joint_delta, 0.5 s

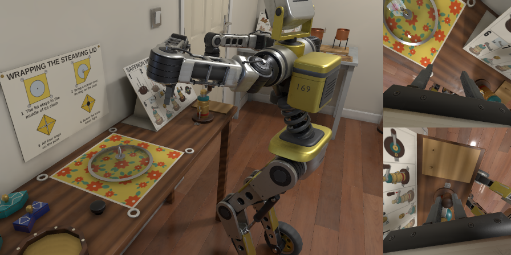R joints 82 26 -80 102 85 -96 128, 414 -53 144, 0 4 -100, -79 -62 -2, 24. L joints 122 67 -113 128 -87 88 92, 366 272 196, 15 10 -98, 54 -84 0, 66. Torso joints 372. Base. Camera -379 1035 645, 56 -68 -48, -77 -64 1

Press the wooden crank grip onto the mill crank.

R499498499498500499501476 L501500501499501501499500 T499 B500500500
